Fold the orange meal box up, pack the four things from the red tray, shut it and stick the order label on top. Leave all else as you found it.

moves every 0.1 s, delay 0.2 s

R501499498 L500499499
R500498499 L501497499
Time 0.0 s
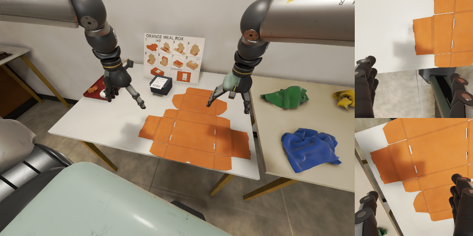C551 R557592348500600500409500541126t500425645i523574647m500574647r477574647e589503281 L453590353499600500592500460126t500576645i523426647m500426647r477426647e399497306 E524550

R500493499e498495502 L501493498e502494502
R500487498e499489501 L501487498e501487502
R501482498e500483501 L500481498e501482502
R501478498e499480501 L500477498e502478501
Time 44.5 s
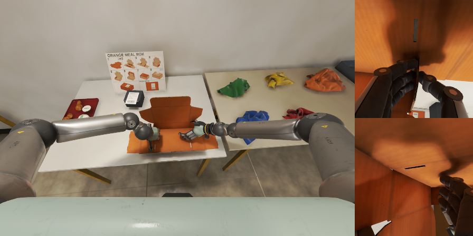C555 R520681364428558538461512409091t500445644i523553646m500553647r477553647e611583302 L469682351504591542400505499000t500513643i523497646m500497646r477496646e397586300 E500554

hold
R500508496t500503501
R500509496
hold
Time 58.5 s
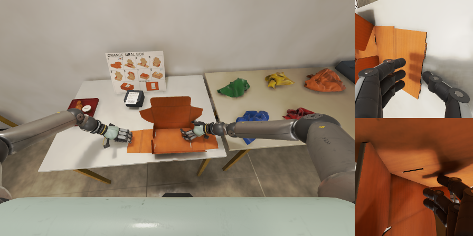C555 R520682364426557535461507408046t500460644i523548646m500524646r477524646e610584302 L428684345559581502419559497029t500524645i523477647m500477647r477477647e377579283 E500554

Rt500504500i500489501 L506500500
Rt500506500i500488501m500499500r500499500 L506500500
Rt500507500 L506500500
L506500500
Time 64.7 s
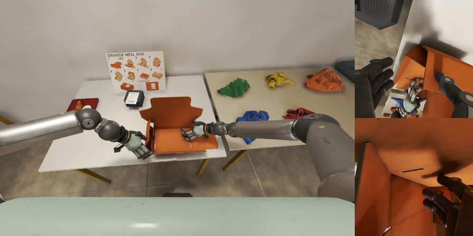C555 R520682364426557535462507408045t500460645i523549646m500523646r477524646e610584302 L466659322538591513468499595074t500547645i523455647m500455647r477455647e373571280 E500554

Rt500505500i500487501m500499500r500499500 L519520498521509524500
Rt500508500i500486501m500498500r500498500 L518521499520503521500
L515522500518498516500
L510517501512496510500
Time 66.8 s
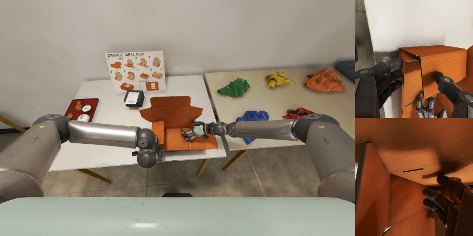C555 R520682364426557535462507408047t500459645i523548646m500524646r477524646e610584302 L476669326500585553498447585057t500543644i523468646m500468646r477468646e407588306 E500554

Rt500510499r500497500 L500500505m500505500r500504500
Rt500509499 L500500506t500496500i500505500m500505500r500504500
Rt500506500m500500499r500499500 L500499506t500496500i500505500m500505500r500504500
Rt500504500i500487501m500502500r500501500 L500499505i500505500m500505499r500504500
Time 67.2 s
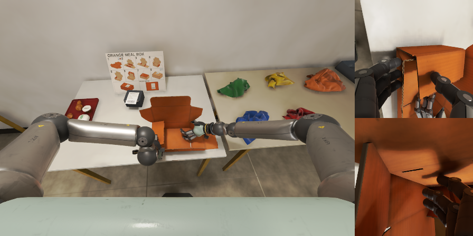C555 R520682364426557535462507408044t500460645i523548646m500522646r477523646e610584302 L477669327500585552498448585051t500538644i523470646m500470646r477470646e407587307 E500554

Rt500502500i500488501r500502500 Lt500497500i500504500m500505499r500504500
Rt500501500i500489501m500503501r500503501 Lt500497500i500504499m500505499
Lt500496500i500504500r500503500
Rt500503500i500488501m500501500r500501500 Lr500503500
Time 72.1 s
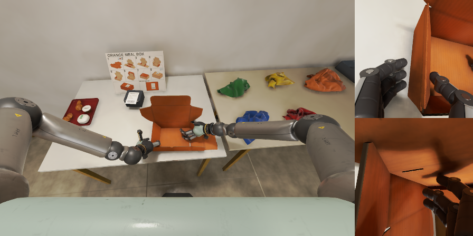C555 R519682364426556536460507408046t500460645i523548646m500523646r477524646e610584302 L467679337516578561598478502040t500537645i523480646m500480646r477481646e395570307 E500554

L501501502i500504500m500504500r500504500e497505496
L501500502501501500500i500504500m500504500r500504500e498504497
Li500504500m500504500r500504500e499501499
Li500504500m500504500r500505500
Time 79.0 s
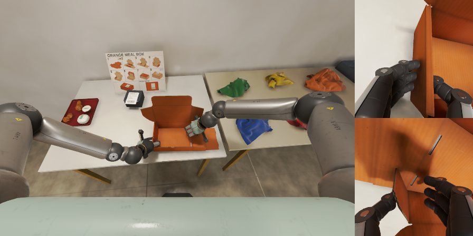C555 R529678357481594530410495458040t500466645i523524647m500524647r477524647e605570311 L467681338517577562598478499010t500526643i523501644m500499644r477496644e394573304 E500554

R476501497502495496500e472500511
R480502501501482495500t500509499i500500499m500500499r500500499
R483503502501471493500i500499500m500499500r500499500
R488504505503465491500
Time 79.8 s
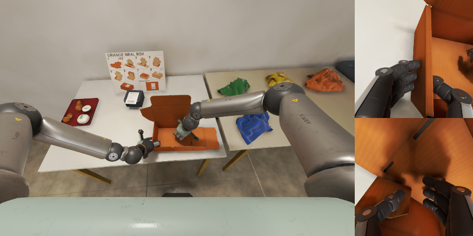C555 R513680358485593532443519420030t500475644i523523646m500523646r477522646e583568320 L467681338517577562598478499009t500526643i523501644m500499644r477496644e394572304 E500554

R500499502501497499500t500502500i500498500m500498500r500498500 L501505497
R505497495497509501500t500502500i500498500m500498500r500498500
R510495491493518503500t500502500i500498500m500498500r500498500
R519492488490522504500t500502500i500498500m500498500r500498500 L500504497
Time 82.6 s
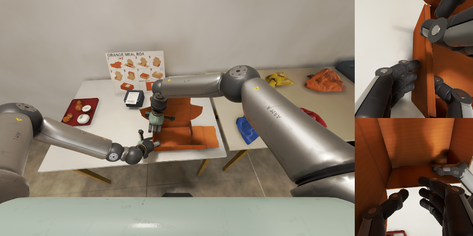C555 R473662354476597499501500400017t500482645i523517646m500517646r477517646e549558323 L468681338517577562598478500008t500525643i523501643m500499644r477496644e395573304 E500554

L500504497
R501499499
hold
R500500499
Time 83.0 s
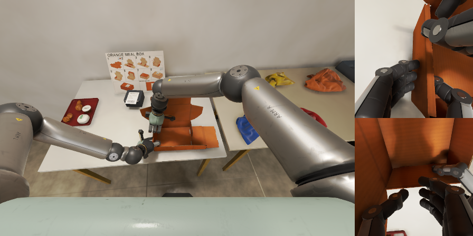C555 R473662354476597499501500400017t500482645i523517646m500517646r477517646e549558323 L468681338517577562598478500008t500525643i523501643m500499644r477496644e395573304 E500554

R497503498
R496507498
R499510499
R501510499
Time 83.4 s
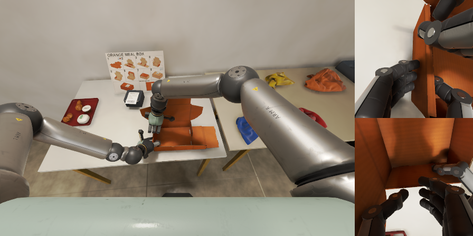C555 R472663354476597499501499400017t500482645i523517646m500517646r477517646e548558323 L468681338517577562598478500008t500525643i523501643m500499644r477496644e394573304 E500554

R501508499
R502510499
R502511499 Lt500474487i500509497m500510497r500508498
R502512498 L502504497
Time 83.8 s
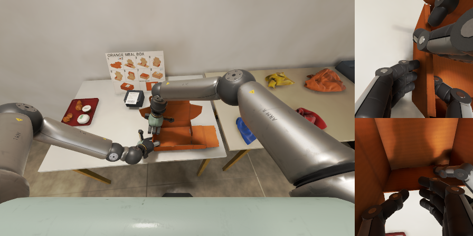C555 R471666355476597500501500400017t500483644i523517646m500517646r477517646e546561323 L467681339517577562598478500005t500522642i523501643m500499644r477497644e394573305 E500554

R502513498t500498501m500499501 L502505497
R502514498t500497501
Rm500501501 Li500510496m500511496r500508497
R503514498t500501500i500498499m500500501r500498499
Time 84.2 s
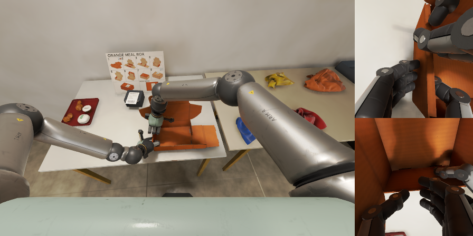C555 R471666356475597500501500400017t500483644i523517646m500518646r477517646e546561323 L467682339517576562598478500004t500521642i523502644m500500644r477498644e395573305 E500554

Rt500503499m500499500
Rt500503500m500499501
R503514497
Ri500499500
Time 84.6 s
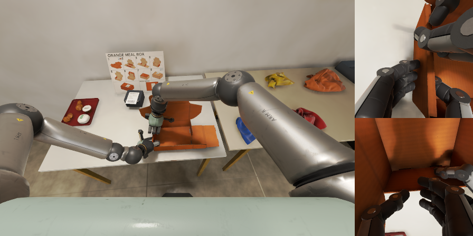C555 R471666356475597500501501400018t500484643i523515646m500519645r477515646e546561323 L467682339517577562598478500004t500521642i523502644m500500644r477498644e395573305 E500554

hold
hold
R502515497
R502517497
R502518496
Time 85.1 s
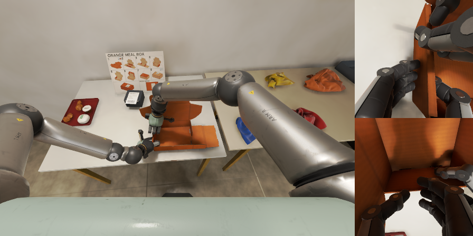C555 R472666356475597500501501400018t500484643i523514646m500519645r477515646e547561323 L467682339517577562598478500004t500521642i523502644m500500644r477498644e394573305 E500554

R503518496
R503519496
hold
hold
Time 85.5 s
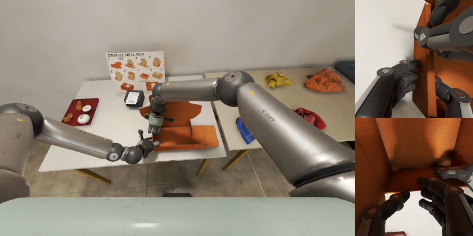C554 R471666356475597500501501400018t500484643i523514646m500520645r477515646e546561323 L467682340517577562598478500004t500521642i523502644m500500645r477498644e394573305 E500554

R503519496
hold
hold
hold
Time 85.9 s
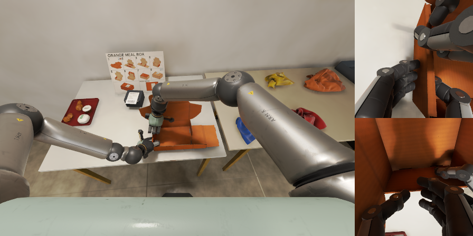C554 R471666356475597500501501400018t500484643i523514646m500520644r477515646e546561323 L467682340517576562598478500004t500521642i523502644m500500645r477498644e394573305 E500554

hold
hold
Lt500480491i500505498m500508497r500504499
Lt500483493i500503499m500506498r500502500
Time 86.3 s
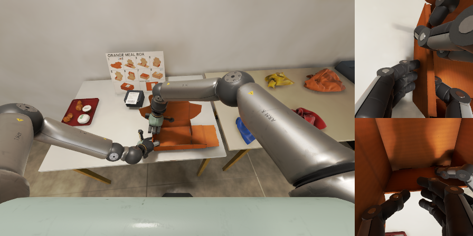C554 R471666356475597500501501400018t500485643i523514646m500520644r477515646e546561323 L467682340517577562598478500004t500522642i523502644m500500645r477498644e394573305 E500554

Lt500486495i500503500m500504499r500501501
Lt500488495r500501500
Lt500490496r500501500
R503518496 Lt500491497
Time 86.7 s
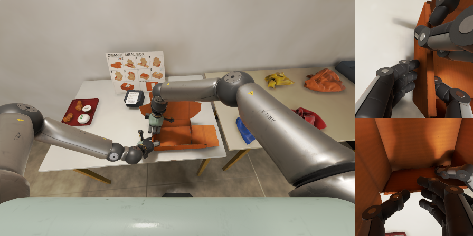C555 R471667356475597500501500400018t500485643i523514646m500520644r477515646e546562323 L467682339517577562598478500005t500522643i523500645m500499645r477496646e395573305 E500554

L502503498t500492497i500504498m500505498r500501500
R502518496 L502504498t500492497m500504498
R502519496 Lt500493497
Li500503499r500501500
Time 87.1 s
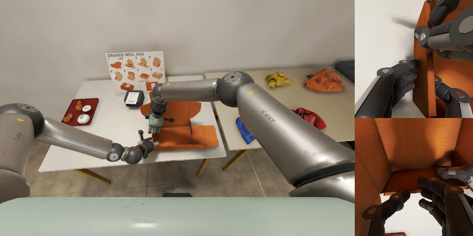C555 R472667356475597500501500400018t500485643i523514646m500520644r477515646e546562323 L467682339517577562598478500006t500522643i523501646m500499646r477496646e395574305 E500554

Lt500493498
Lm500504499
Lt500494498
R502513496t500500501i500501500 Lt500497499i500502499m500502499r500501500
R503503496t500496502i500504501m500500502r500503501 L502502498t500500499i500501500m500500499r500501500e497504496
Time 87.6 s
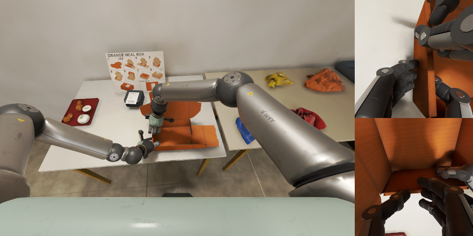C555 R471667356475597500501500400018t500485642i523514646m500520644r477515646e546562323 L467683339517577562598478500006t500522643i523500646m500498646r477495646e395574305 E500554

R511494495499501499500t500492502i500507501m500503502r500507501 L501501497t500501500i500499500r500499500e495505494
R524485494500503500500t500492502i500508501r500508501 L500500496m500499500e496505494
R541479494500506500500t500493501 Lt500501500i500498500m500499500r500498500e496503495
R555480493500508500500 L501498496i500498500m500498500
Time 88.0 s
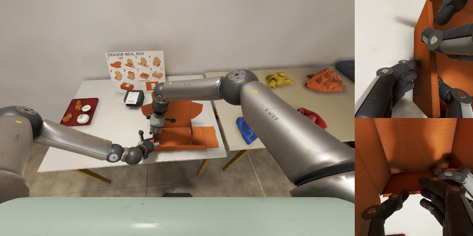C555 R475665354476597499500499400022t500481644i523519646m500520646r477519646e549560322 L468683337518577561597478500009t500524643i523500646m500498645r477495647e394574302 E500554

R561486491499511499500m500501500r500501500 L502492496499499500500t500505500i500494500m500494500r500495500
R561492491497515499500 L502482496496497500500t500511501i500487500m500486501r500488500
R558498491497516499500e550495492 L501474495494495501500t500511501i500483500m500482501r500484500
R553500491497516499500e544497490 L501468494493494501500t500508501i500483501m500483501r500485500
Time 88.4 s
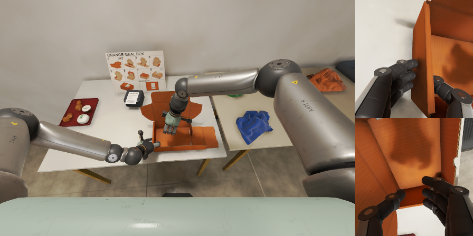C555 R501658350477597502482498402029t500475645i523523647m500523646r477523647e579554323 L468679336517579559598478502018t500528643i523494646m500492645r477490647e390573300 E500554

R551501491497516498500 L502465493493493500500i500486501r500490500e498486504
R552502490497517498500 L502465494492491499500t500501501e511482515
R552501491498516499500 L504469496492489499500t500499501e523478526
R554501490498516499500 L507479500491481498500t500498501e534487531
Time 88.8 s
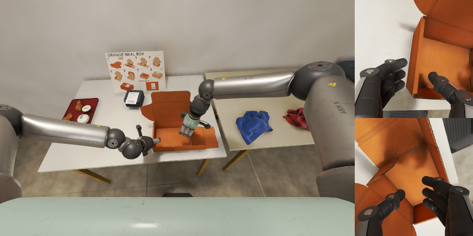C555 R521658347480598504461495408030t500475645i523523647m500523646r477523647e594553319 L468667334512584553597479512041t500535644i523478647m500476646r477476647e388569300 E500554

R555502488497516498500 L511491504490473495500t500497500m500499500e539497529
R549505477497511497500 L514499507490467493500t500497500
R536509464498501497500 L515503508490466492500t500496500e536504520
R523515459499494497500 L515503508489465491500e533494518
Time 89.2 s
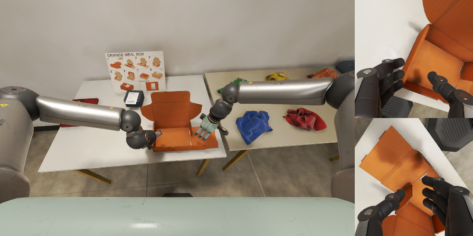C555 R546659340483598504440493420030t500475645i523523647m500523646r477523647e615553307 L471660335501590543583476550041t500533645i523475647m500475646r477475647e403564312 E500554

R511520464500491497500 L514503508490465491500t500496500e530485517
R502522478500493498500 L513503509490466491500e524491511
R498524491 L513503509490466491500t500497500e517497507
R498518498 L513503509490465491500e516497506
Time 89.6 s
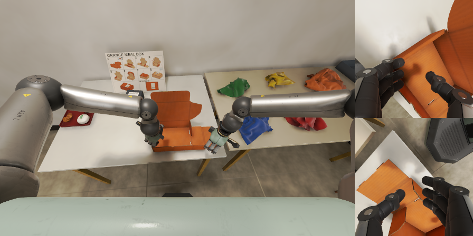C555 R552667326486599502447495415030t500475645i523523647m500523646r477523647e620556303 L477661339495596527544478587037t500530645i523475647m500475646r477475647e415561319 E500554

R499508500 L514502509491465491500t500498500e512500504
L513503509491467491500e507507501
L512507508490467492500e507513500
L509517507492472494500e508518499
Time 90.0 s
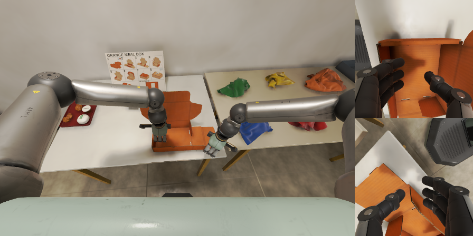C555 R552673326487599502448495415030t500475645i523523647m500523646r477523647e619559303 L483663342497599512498488599036t500528645i523475647m500475646r477475647e420561320 E500554

R499499499 L504531506494481497500e513523499
L501538504496489500500
L500536502498494501500
L500528501499497501500
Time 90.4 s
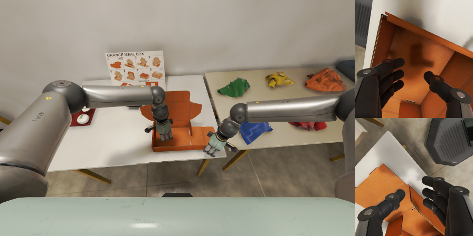C555 R552672326487599502448495415030t500475645i523523647m500523646r477523647e619559303 L487674345501600500461501592035t500527645i523475647m500475646r477475647e425570320 E500554

L499523499
L499514499
L499505499
hold
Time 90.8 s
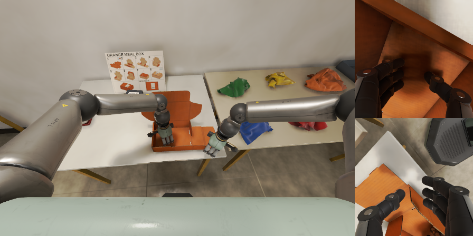C555 R552672326487599502448495415030t500475645i523523647m500523646r477523647e619559303 L487685346500600498458501591035t500527645i523475647m500475646r477475647e429576319 E500554

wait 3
R499499499 L499499499
R498499499 L498499499
hold
hold
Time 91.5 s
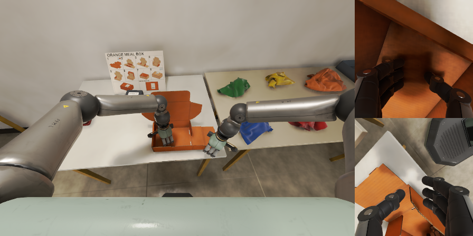C555 R552672326487599502448495415030t500475645i523523647m500523646r477523647e619559303 L486685346500600499458501591035t500527645i523475647m500475646r477475647e429576319 E500554

hold
L500501499
L500504499
L499506498
L499506499
